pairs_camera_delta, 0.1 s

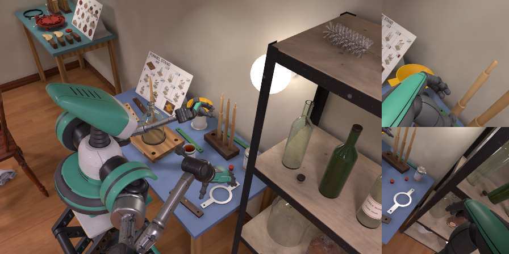R 83 215 1154, -1 75 66, 79 -40 46, 96, tips 15 -12 123, 21 106 124, 4 106 125, -13 107 122, -28 104 102. L 112 -77 1730, 84 30 44, 14 68 -72, 37, tips 15 -21 124, 24 -73 126, 6 -73 125, -10 -40 66, -22 -39 59. Base. Camera 2045, 1 -75 -66

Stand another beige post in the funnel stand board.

R: position x=-1 y=+0 z=+0 thumb thumb_x=+0 thumb_y=+0 thumb_z=+0 index index_x=+0 index_y=+0 index_z=+0 ring ring_x=+0 ring_y=+0 ring_z=+0 | L: position x=+4 y=+5 z=+3 rotation rx=-0.4 ry=+0.0 rz=+0.3 grip=-1 thumb thumb_x=+0 thumb_y=+0 thumb_z=+0 middle middle_x=+0 middle_y=+0 middle_z=+0 ring ring_x=+0 ring_y=+0 ring_z=+0 little little_x=+0 little_y=+0 little_z=-1 | base forward=+0 left=+0 turn_left=+0.0
